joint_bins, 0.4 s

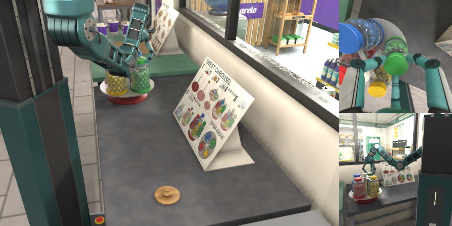R joints -94 48 86 21 -98 157, 0 544 210, 0 0 -100, 61 -79 0, 50, tips 0 -32 151, 30 17 151, -29 17 151. Torso joints 634. Base. Camera 650 -706 706, -32 81 -49, 93 37 1

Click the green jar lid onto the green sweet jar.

128 128 125 129 130 126 91 128 105 137 159 145 146 97 142 145 128 128 128 128
